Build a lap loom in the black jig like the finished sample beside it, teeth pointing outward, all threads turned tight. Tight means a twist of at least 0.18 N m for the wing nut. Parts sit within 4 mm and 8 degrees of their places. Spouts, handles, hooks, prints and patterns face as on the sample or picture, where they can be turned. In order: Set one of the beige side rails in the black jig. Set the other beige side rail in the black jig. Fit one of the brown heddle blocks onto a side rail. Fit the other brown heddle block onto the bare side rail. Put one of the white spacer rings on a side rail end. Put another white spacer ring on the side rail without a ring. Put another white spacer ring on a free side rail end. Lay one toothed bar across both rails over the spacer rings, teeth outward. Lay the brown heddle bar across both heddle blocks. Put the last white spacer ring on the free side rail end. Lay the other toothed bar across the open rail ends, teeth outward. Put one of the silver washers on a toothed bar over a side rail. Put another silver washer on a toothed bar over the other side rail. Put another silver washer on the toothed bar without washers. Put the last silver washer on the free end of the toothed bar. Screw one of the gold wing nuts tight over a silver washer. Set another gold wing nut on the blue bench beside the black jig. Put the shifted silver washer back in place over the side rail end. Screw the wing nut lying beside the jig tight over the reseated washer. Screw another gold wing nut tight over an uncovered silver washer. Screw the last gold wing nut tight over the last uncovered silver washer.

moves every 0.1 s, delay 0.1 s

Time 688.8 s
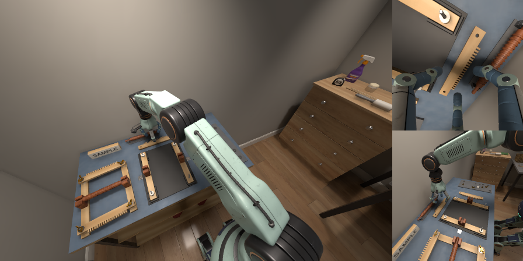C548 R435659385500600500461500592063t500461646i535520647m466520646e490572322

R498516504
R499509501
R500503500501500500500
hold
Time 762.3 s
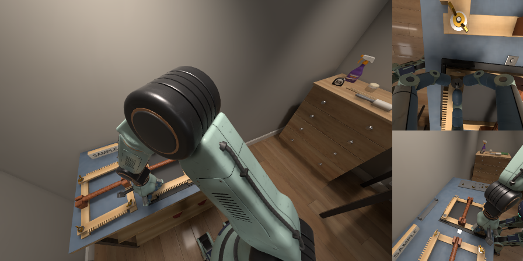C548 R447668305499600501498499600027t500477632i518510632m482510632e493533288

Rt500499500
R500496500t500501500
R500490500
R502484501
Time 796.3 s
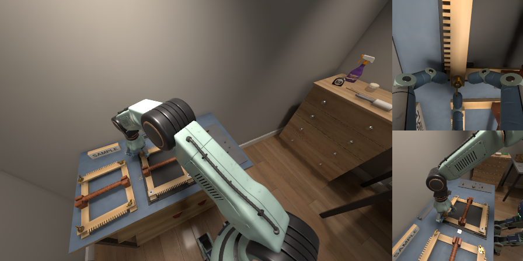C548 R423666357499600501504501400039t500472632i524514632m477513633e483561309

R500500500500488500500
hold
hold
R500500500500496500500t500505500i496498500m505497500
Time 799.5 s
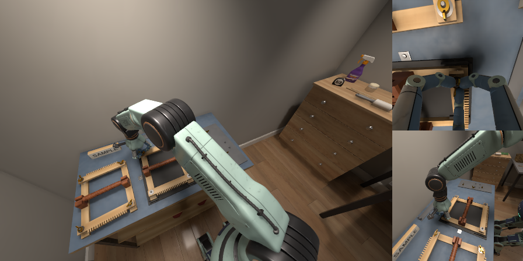C548 R423665357500600501525499597009t500487632i509505632m490509631e483562309

R501500499501555500500
R500500499501556500500
R500500498500555500500
R500499499500555500500
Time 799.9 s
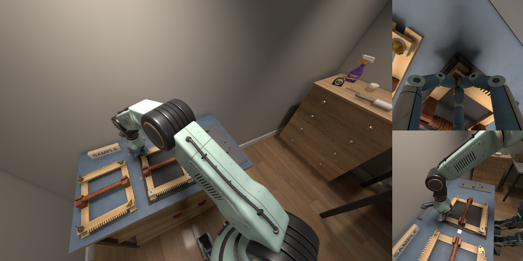C548 R423666357500600500588500548009t500487632i509505632m490509631e483562310

R500499499501555500500
R500499499501555500500
R500500499501552500500
R500500500500533500500i494494495m501494498
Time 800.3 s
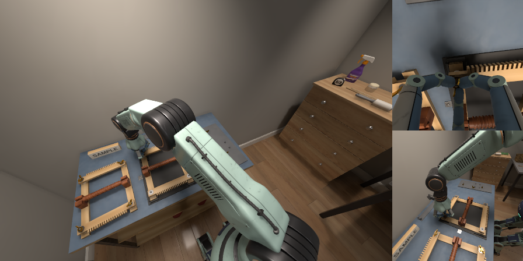C548 R423666357500600501595500470008t500487632i509505632m490508631e483562310

R500500500500512500500
R500500500t500505496i496495496m500495499
Rt500504497i497496497m498496500
Rt500504498i498497498m499497500
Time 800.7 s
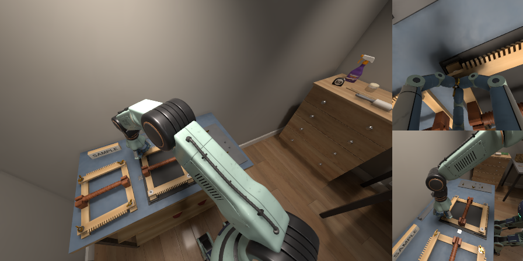C548 R423666357500600501587501451009t500486632i509505632m489508631e483561310

R500500500500499500500t500501499i499499499m500499500
R500500500500498500500t500499500i501501500m500501500
R500500500500497500500t500497500i503502500m498502500
R500500500500494500500t500495500i504503500m495503500
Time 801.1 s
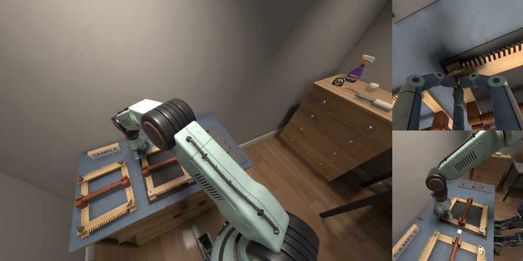C548 R423665357500600501588501453011t500485633i510505632m489509632e483561310

R500500500500487500500t500486501i515508500m485506500
R500500500500479500500t500489500i513507500m485506500
R500500500500465500500i509505501m492503501
R500500500500453500500m498500501
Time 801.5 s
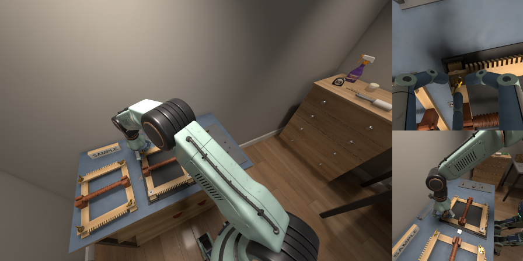C548 R423665357500600501597501477037t500473633i522512632m476514632e483561310

R500500500500447500500
R500500500500446500500
R500500500499445500500
R500500500499445500500
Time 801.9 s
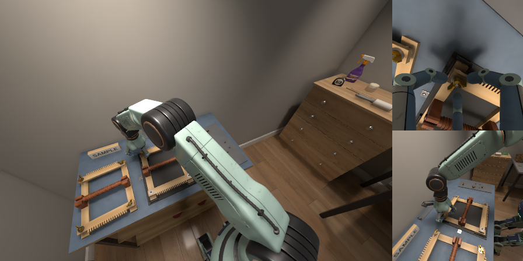C548 R423665357499600501585500552039t500472633i523513633m476514633e483561309

R500501500500446500500
R500500500500446500500
R500500500500446500500
R500500500500445500500
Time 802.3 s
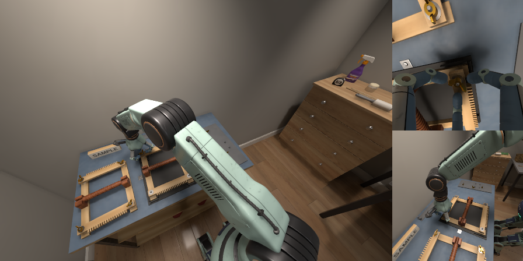C548 R423665357499600501521499598039t500472633i523513633m476514633e483561310

R500500500500445500500
R500500500500446500500
R500500500500446500500
R500500500500445499500
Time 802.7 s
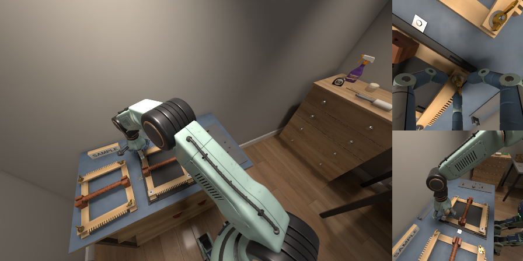C548 R423666357499600501444499583039t500472633i523513633m476514633e483561309

R500500500500445499500
R500500500499446500500
R500500500499447500500
R500500500500446500500
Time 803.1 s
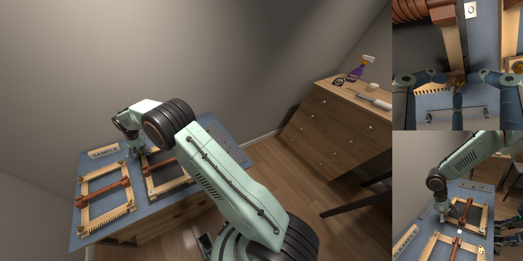C548 R423665357499600500401499515039t500472633i523513633m476514633e483561310

R500500500500446500500
R500500500500449500500
R500500500500468500500
hold
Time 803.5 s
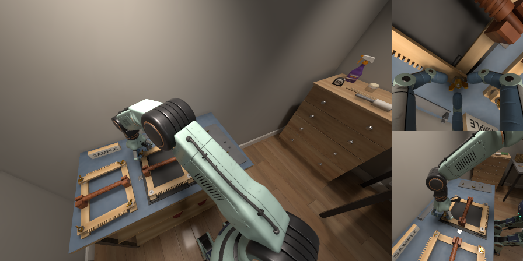C548 R423666357499600500417500444039t500472633i523513633m476514633e483561310

hold
hold
R500500500500496500500t500507500i495498500m504498500
R499501500500491500500
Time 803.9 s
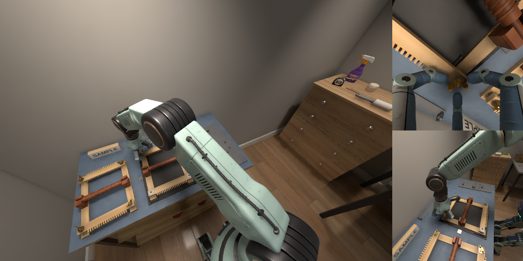C548 R423665357499600501420500440038t500473633i523513633m476514633e483561310

R499501500500490500500i495497500m504498500
R500500500500491500500t500503500i495497500m504498500
R500500500t500502500i495497500m504498500
Rt500503500i495497500m504498500
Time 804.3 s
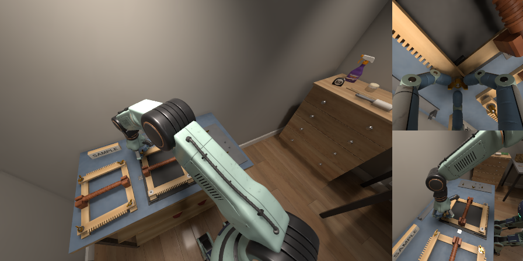C548 R423666357499600501429500430025t500480633i517510633m481511633e483561310

R500500499500503500500t500503500i495497500m504498500
R500500500500508500500t500504500i495497500m504497500
R499500500500516500500t500504500i500500499m504497500
R500500500500525500500t500504500m504497500
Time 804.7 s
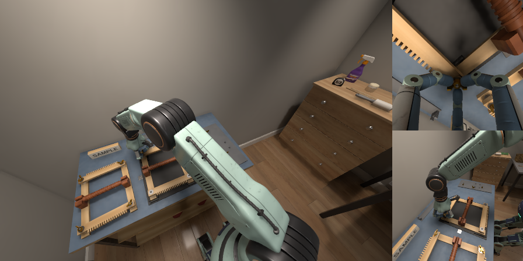C548 R423666357499600501423500436016t500483633i513507634m485508633e483561310

R500500500500537500500t500504500m505498500
R500500500500546500500t500505500m500500499
R499500500500549500500t500505500
R499500500500550500500t500501498i495500498m504497497
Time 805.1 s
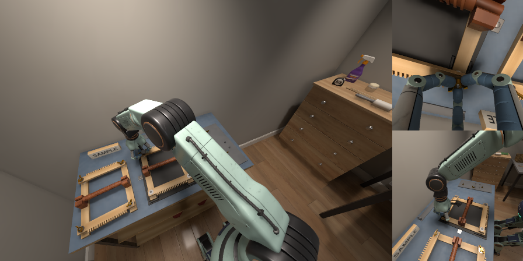C548 R423666357499600501401499488013t500488633i515507633m487508633e483561309

R499500500500551500500t500502497i491497496m508495496
R499500501500551500500t500504495i489496493m510494494
R500500501500551500500t500504497i491497494m509496495
R500500500500550500500t500505497i492499495m509496495
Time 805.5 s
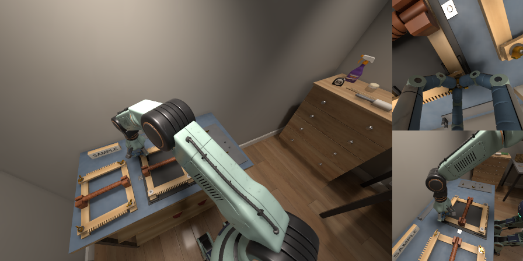C548 R423666357500600500420499560009t500489631i513504631m489506632e483562309

R500499500500551500500i492500497
R500499500500551500500
R500500501500550500500i492500496m509495494
R500500501500551500500
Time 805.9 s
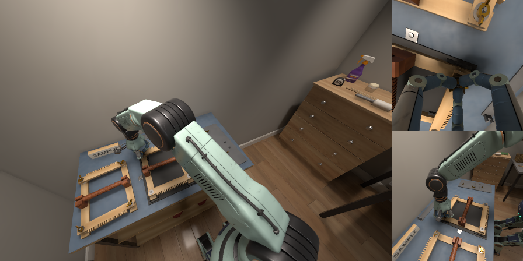C548 R423666357500600500483500599008t500489631i513504632m489507633e483561309

R500500501501550500500
R500500501501551500500
R500500500500551500500
R500500500500551500500
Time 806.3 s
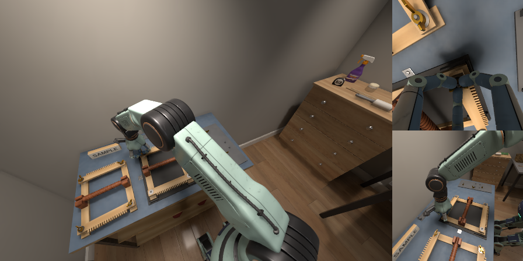C548 R423666357500600501555499584008t500490631i513504632m489507633e483562309

R500500500500551500500
R501500500500551500500t500503498i491501495m509494493
R501500500500551500500
R500500500501551500500
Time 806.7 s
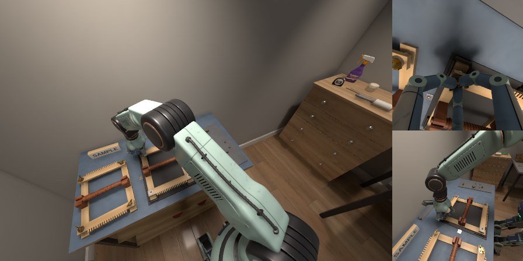C548 R423666357500600500597500523008t500490631i513504632m489507633e483562310

R500500500501551500500
R500500499500547500500
R501500499500530500500
R501500499500511500500
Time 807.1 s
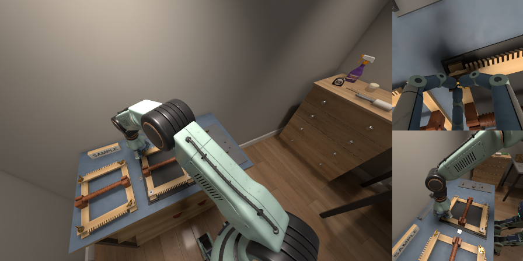C548 R423666357500600500589500455008t500489631i512504632m489506633e483562309

hold
hold
Rt500502499i495501498m505497497
R500499499500498500500t500501500i499500500m501500500
R500500499500496500500t500498500i502501500m498501500
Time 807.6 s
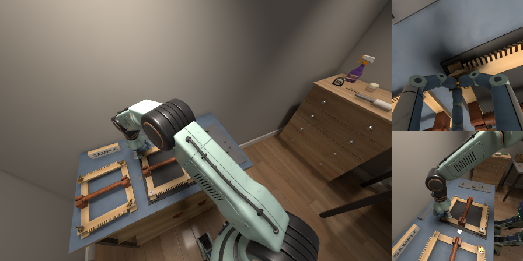C548 R423666357500600500587500451009t500489632i512504632m489506633e483562310

R501500499500493500500t500495500i504502500m496502500
R501500499500487500500t500488500i509507499m491506499
R500500500500478500500t500483500i513511500m488507499
R499500500500464500500t500488501i510509500m491505500
